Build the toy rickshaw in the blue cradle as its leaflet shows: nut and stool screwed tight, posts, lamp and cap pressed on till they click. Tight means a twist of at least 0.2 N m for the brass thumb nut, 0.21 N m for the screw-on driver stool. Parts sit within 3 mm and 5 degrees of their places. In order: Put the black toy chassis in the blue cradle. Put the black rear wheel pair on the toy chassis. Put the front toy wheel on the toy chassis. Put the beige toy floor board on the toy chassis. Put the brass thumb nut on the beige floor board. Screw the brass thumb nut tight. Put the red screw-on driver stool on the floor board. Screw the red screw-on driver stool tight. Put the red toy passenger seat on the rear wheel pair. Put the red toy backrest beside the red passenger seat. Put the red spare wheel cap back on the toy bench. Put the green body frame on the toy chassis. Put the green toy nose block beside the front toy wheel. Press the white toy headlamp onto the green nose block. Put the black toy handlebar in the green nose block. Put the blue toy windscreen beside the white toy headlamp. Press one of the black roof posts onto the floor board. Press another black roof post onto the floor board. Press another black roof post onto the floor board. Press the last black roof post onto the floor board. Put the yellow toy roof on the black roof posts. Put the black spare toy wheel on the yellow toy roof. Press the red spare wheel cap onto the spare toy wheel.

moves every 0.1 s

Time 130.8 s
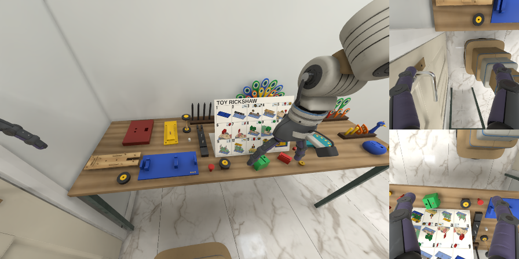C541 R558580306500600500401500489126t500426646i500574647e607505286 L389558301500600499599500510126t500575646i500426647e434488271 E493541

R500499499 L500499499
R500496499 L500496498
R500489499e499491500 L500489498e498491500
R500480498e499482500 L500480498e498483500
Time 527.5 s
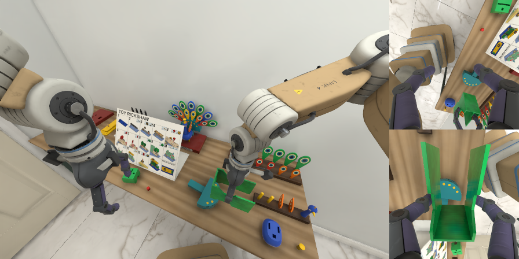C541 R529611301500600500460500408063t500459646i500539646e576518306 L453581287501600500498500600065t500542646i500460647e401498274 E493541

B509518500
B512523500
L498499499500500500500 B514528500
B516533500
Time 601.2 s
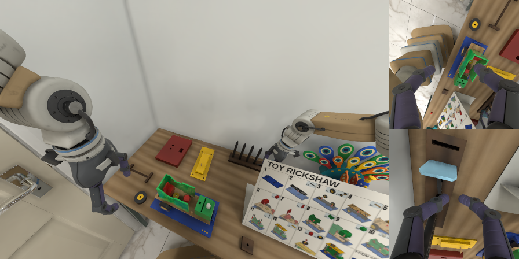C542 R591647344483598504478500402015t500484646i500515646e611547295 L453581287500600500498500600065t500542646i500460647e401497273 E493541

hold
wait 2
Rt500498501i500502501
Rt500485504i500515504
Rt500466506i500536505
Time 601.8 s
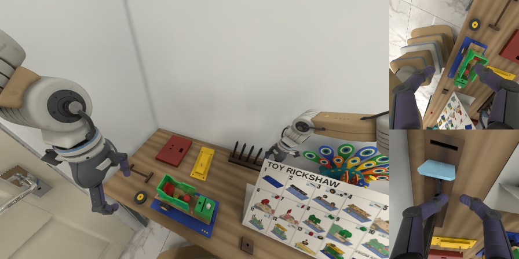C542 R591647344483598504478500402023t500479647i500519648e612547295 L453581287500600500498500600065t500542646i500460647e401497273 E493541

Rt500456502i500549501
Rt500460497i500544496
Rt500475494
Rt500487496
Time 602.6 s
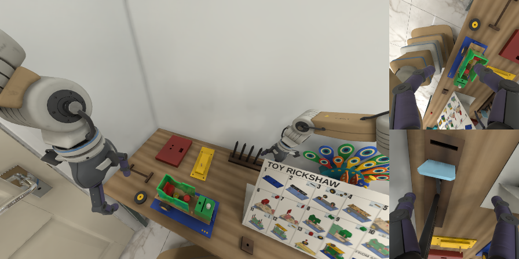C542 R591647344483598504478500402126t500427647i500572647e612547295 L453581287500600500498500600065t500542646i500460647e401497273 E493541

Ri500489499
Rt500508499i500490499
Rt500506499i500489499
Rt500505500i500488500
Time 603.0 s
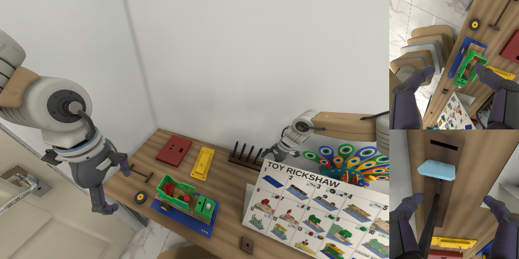C542 R591647344483598504478500402099t500441646i500557646e612547295 L453581287500600500498500600065t500542646i500460647e401497273 E493541

Rt500506500i500487500
Rt500507500i500487495
Rt500508500i500487491
Rt500508500i500487485
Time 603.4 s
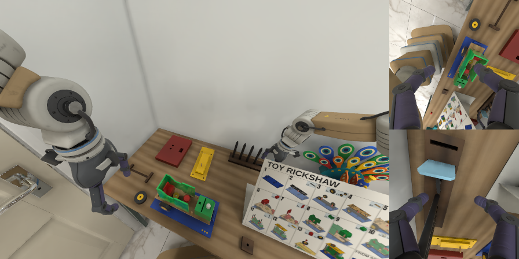C542 R591647344483598504478500402074t500450646i500540642e612547295 L453581287500600500498500600065t500542646i500460647e401497273 E493541

Rt500508497i500489488
Rt500508494i500490493
Rt500508491i500490498
Rt500511488i500489500
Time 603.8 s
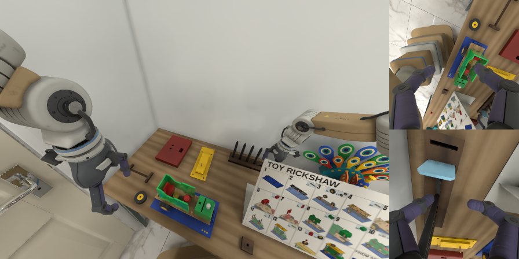C542 R591647344483598504478500402050t500460641i500527631e612547295 L453581287500600500498500600065t500542646i500460647e401497273 E493541

Rt500511490i500495500
Rt500509493i500495500
Rt500506497
Rt500505499
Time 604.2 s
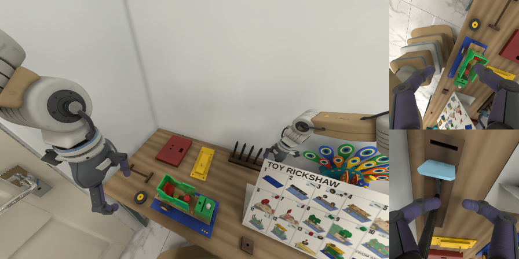C542 R591647344483598504478500402031t500472630i500519631e612547295 L453581287500600500498500600065t500542646i500460647e401497273 E493541

Rt500505500
Ri500499499
Rt500504499i500495498
Rt500505500i500499500
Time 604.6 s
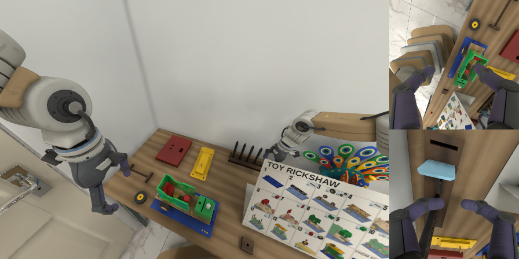C542 R591647344483598504478500402023t500477630i500517630e612547295 L453581287500600500498500600065t500542646i500460647e401497273 E493541

Rt500502499i500497499
Rt500500501i500502501
Rt500501500
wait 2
R500500500
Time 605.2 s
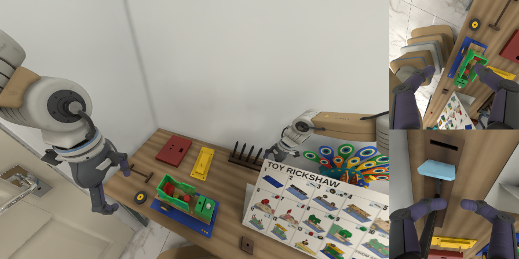C542 R591647344483598504478500402020t500481630i500517630e612547295 L453581287500600500498500600065t500542646i500460647e401497273 E493541

R501502502
R501504505
R502506507500501500500
R502508508
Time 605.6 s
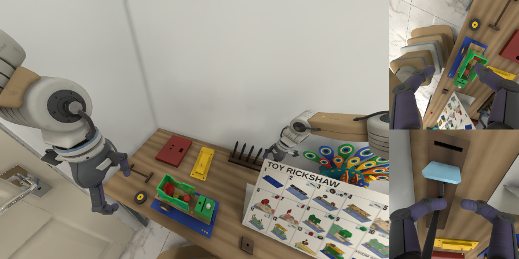C542 R592649346482598503477499403020t500481630i500518631e609549297 L453581287500600500498500600065t500542646i500460647e401497273 E493541

R503509508501501499500
R502509508501501499500
R502508507
R501507506500501500500
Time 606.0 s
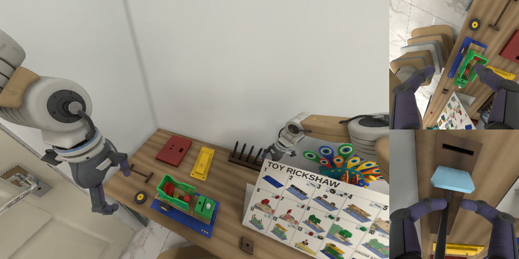C542 R593653350483598504476500403020t500481630i500518631e604553299 L453581287500600500498500600065t500542646i500460647e401497273 E493541

R501507503
R500507501
R500506499
R500504499
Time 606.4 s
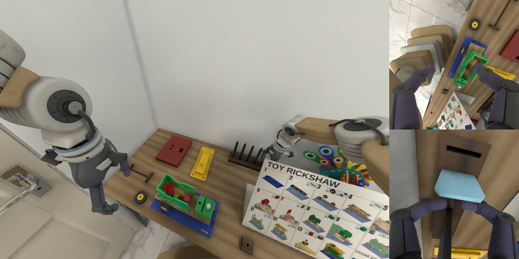C542 R594657351483598504476499403020t500481630i500518631e600556301 L453581287500600500498500600065t500542646i500460647e401497273 E493541

R499502498
R499500498
hold
hold
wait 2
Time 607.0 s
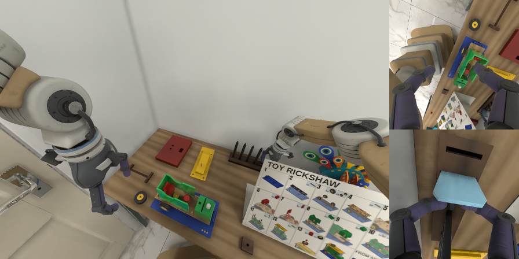C542 R594658351483598504476499403020t500481630i500518631e600557301 L453581287500600500498500600065t500542646i500460647e401497273 E493541

hold
R499497498
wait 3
R499499498
R499500498
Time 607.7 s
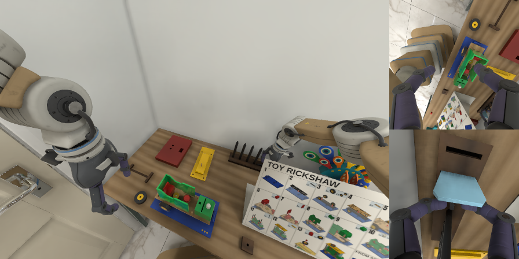C542 R594658351483598504476500403020t500481630i500518631e600557301 L453581287500600500498500600065t500542646i500460647e401497273 E493541

R499502498
R499503499501500499500
R499503499
R499502498
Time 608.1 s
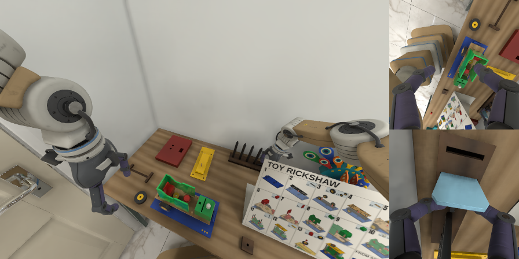C542 R594660352484599504476500403020t500481630i500518631e599558301 L453581287500600500498500600065t500542646i500460647e401497273 E493541

R500502498
R499501498
R499500498
R499500498
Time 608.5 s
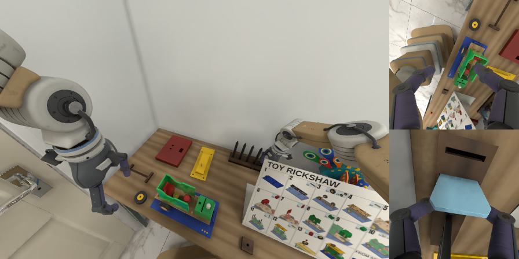C542 R594661351484599504476500403020t500481630i500518630e599559301 L453581287500600500498500600065t500542646i500460647e401497273 E493541

R499500498
R499498498
Ri500501501
hold
hold
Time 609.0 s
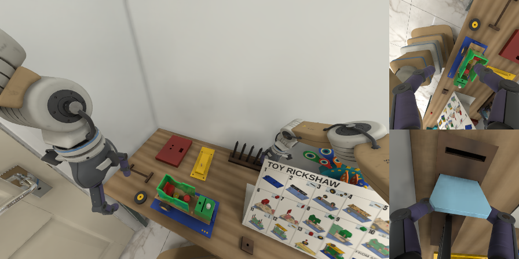C542 R594661352484599504476500403020t500481630i500518630e599559301 L453581287500600500498500600065t500542646i500460647e401497273 E493541

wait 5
Ri500502501
R499499498t500505500i500496500
hold
Ri500495500
Rt500503500i500496500
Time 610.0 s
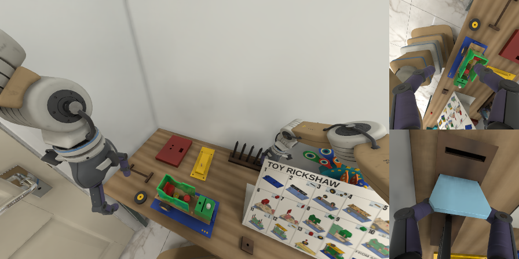C542 R594661352484599505476500403011t500486630i500513630e599560301 L453581287500600500498500600065t500542646i500460647e401497273 E493541

Ri500496501
Rt500503501i500496501
Rt500503501i500496501
Rt500499500i500500501
Rt500500499i500497498
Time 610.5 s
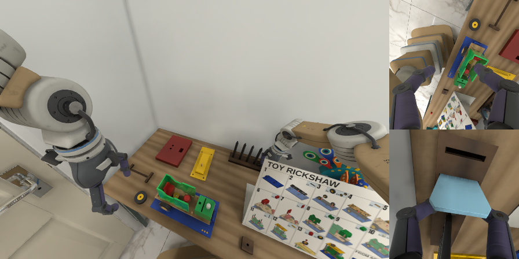C542 R594661352484599505476500403005t500488630i500510631e599560301 L453581287500600500498500600065t500542646i500460647e401497273 E493541

Rt500501498i500495497
Ri500496497
Rt500503499i500496498
hold
R499499498
hold
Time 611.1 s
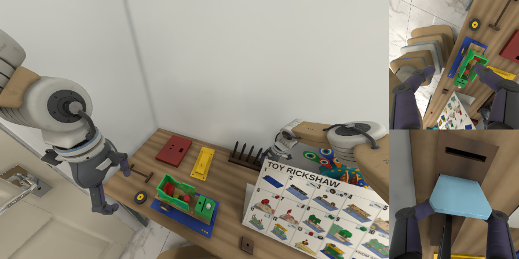C542 R594661352484599505476500403004t500488629i500509630e599560301 L453581287500600500498500600065t500542646i500460647e401497273 E493541

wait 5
R499498498
R499497498
R499495498
R499493498
R499491498t500502499i500497499
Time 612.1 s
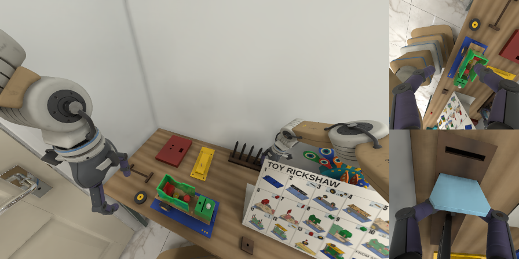C542 R594660351484599504476500403004t500488629i500509630e599559301 L453581287500600500498500600065t500542646i500460647e401497273 E493541

R499490497t500501500i500498500
R499489497
R499488497
R499488498t500502499i500497498
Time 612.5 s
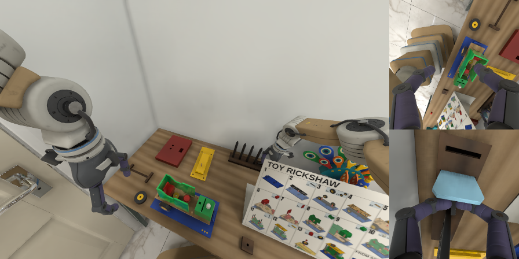C542 R594657351484599505476501403005t500488630i500510631e602556300 L453581287500600500498500600065t500542646i500460647e401497273 E493541

R498488497
R498489498
R499489497
R499491497
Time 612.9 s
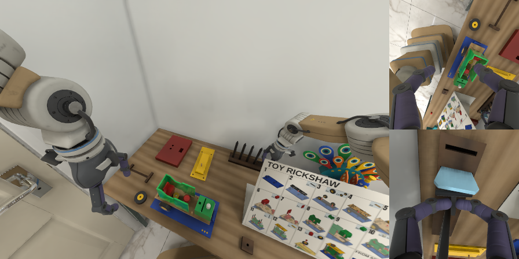C542 R593653351484599505476501403005t500488630i500509630e604553299 L453581287500600500498500600065t500542646i500460647e401497273 E493541

R499493498
R499496498
hold
hold
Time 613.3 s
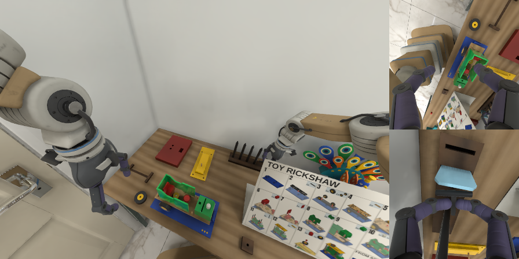C542 R593651351484599505476500403005t500488630i500509630e605552299 L453581287500600500498500600065t500542646i500460647e401497273 E493541

R499496497
R498493495
R498489493
R498485491
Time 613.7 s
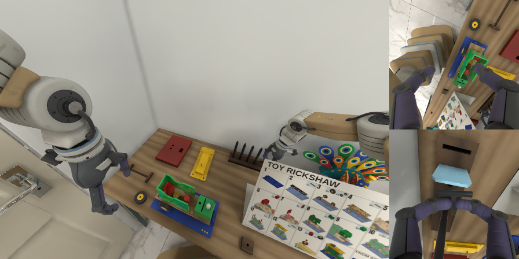C542 R593649349484599505476501403005t500488630i500509630e607550298 L453581287500600500498500600065t500542646i500460647e401497273 E493541

R497482489
R497480489
R497475490
R496470492
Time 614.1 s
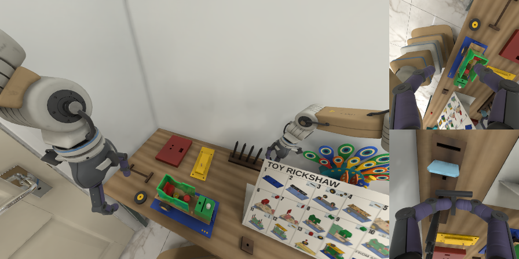C542 R592640345484599505476501403005t500488630i500509630e612544294 L453581287500600500498500600065t500542646i500460647e401497273 E493541

R496466494
R496464494
R496462494t500503499i500497499
R495463495t500503498i500496498
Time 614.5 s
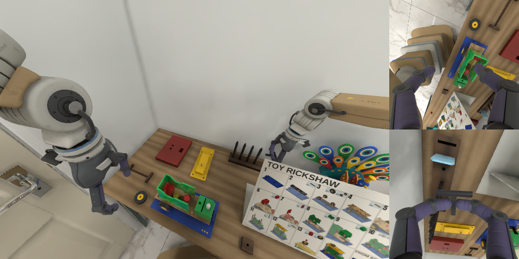C542 R591626344484599505476501403004t500489630i500509630e616537291 L453581287500600500498500600065t500542646i500460647e401497273 E493541

R490465497
R483470498t500503498i500495498
R474477501499501501500
R468482503499503501500t500502499i500497499
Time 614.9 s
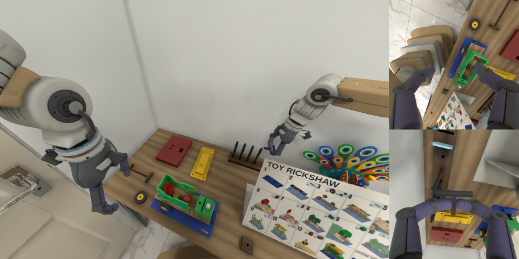C542 R583615344483598505474500403004t500489629i500509630e615532291 L453581287500600500498500600065t500542646i500460647e401497273 E493541

R464489504499505501500e482493513
R460492504500507501500
R459495504500508501500
R458496505500509502500
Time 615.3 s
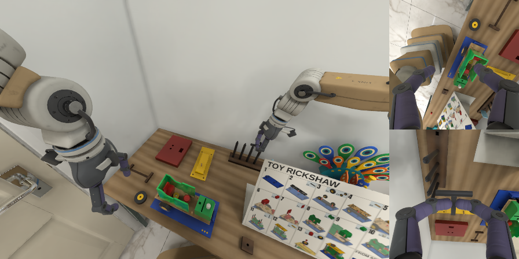C542 R568613347483598506465500406004t500489630i500509631e608530297 L453581287500600500498500600065t500542646i500460647e401497273 E493541

R458497505500510502500
R459497504500510502500
R461497500499512502500
R464496495499514503500
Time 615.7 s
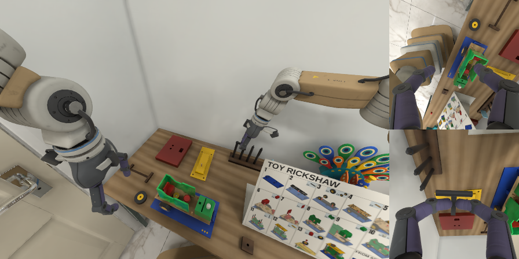C542 R551612348481598508450498413004t500489630i500509631e599531302 L453581287500600500498500600065t500542646i500460647e401497273 E493541

R469496485498519503500
R474496477497523503500
R477495472496525504500
R478495469495527504500e500499500
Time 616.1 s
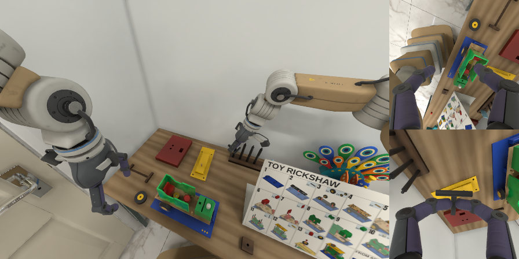C542 R541611340480597511426492434004t500489630i500509631e598532303 L453581287500600500498500600065t500542646i500460647e401497273 E493541

R478496468495528504500i500496498e498493500
R478495468495528504500i500495497e493494502
R478495468495528505500t500503499e493496502
R479495468494527505500i500494497e491499503
